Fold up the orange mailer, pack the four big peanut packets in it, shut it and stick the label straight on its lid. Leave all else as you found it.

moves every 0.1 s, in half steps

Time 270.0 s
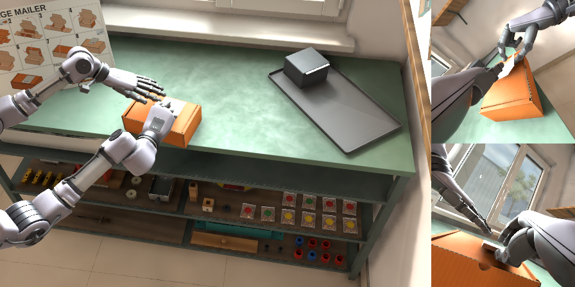C550 R453745486510563577535426557016t515531624i522563625m505562626r489540566l473537559e379735383 L427752504517599499401517499028t556396574i530360601m505347602r480356598l456378585e335718454

L500500500
L500500500
hold
L500502500
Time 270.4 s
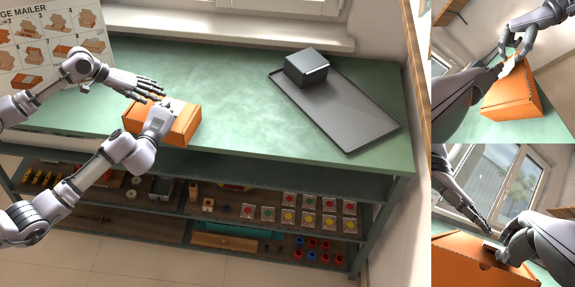C550 R452745486510563577535426557016t515531624i522563625m505562626r489540566l473537559e379735383 L427752504517599500401517500028t556396574i530360601m505347602r480356598l456378585e335718454

L510510496
R499502499 L520518493
R500502497 L525520491
R500502497t501500500 L523520493
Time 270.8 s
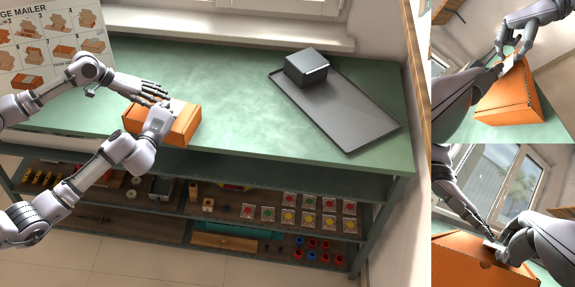C550 R452745486510563577535426557016t515531624i522563625m505562626r489540566l473537559e379735383 L431756502517599499401517500028t556396574i530360601m505347602r480356598l456378585e336715454

L516518494
L507516496
L501516499
Rt500500501 L500518500
